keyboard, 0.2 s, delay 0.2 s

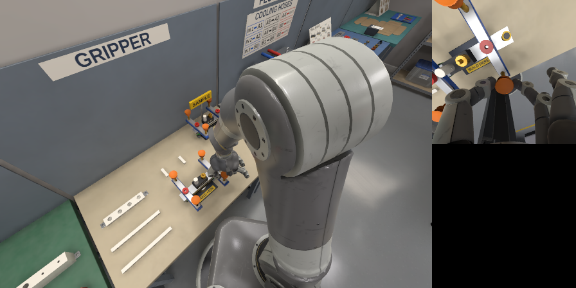R 39 708 352, 5 100 1, 97 -6 23, 31, tips 0 -28 176, 30 96 176, 0 26 179, -30 95 176. Base. Camera 1725, 0 80 59, 100 0 0

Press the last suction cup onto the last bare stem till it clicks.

> d1 z30 thumb 0 -14 1 index 0 20 -12 middle 0 12 0 ring 0 20 -11
